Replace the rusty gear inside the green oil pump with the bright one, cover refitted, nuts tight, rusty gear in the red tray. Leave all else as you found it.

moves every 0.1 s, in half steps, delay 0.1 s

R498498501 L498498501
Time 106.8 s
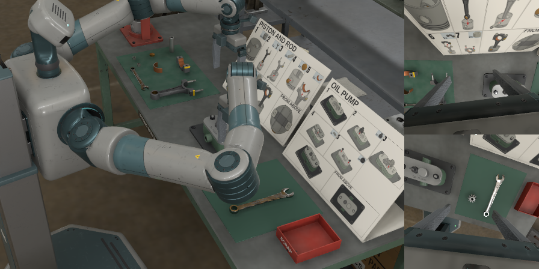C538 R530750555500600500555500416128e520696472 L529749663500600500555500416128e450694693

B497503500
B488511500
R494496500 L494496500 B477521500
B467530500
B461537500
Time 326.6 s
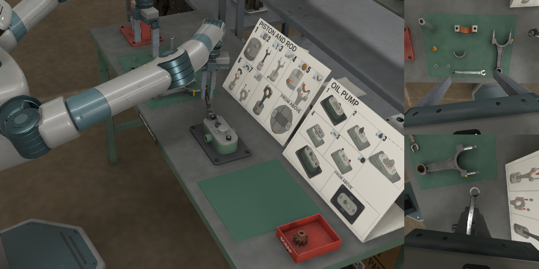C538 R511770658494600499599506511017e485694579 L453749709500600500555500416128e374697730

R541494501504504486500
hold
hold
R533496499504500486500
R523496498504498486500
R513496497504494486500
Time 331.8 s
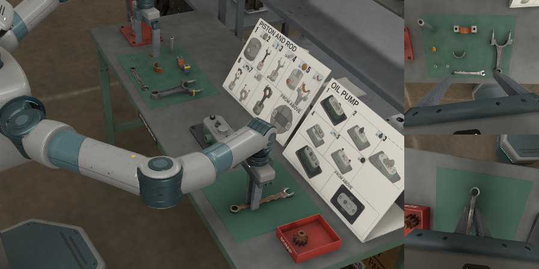C538 R544784536500600500460500591044e480709479 L454749708500600500555500416128e373697730

hold
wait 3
R496484501
R496470501
R498456501
R496446499
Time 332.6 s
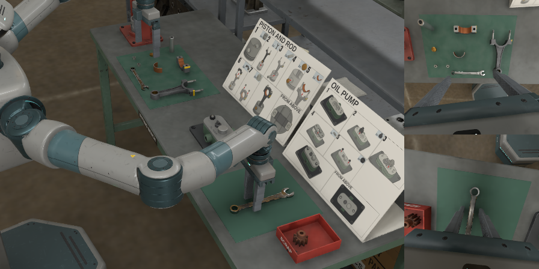C538 R544780536500600500460500591044e480708479 L454749708500600500555500416128e373697730

R487424494e493474496
R474400489500500500540e487468488
R455386482500500500540
R442390476500500500540
R444412477500500500540
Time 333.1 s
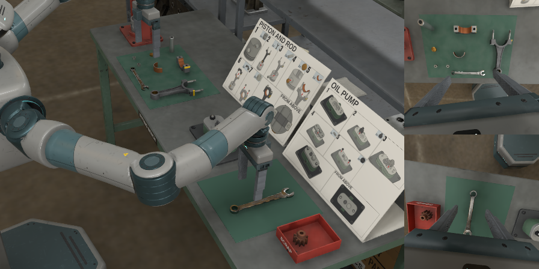C538 R538760533500600500460500591094e476703474 L454749708500600500555500416128e373697730

R457440482500500500534
R473466491
hold
hold
hold
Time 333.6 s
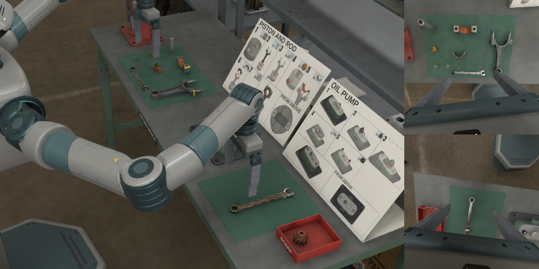C538 R532753531501600501460500591128e473702471 L454749708500600500555500416128e373697730

hold
hold
hold
hold
hold
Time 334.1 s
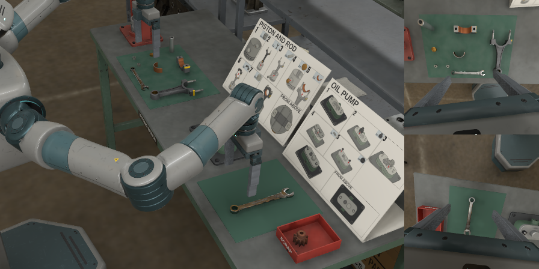C538 R532753531500600500460500591128e473702471 L454749708500600500555500416128e373697730

R498496501
hold
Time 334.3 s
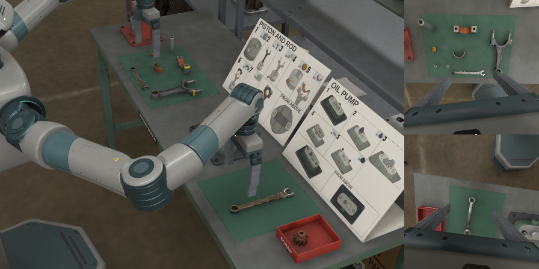C538 R532753531500600500460500591128e473702471 L454749708500600500555500416128e373697730

hold
hold
hold
hold
hold
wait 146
done
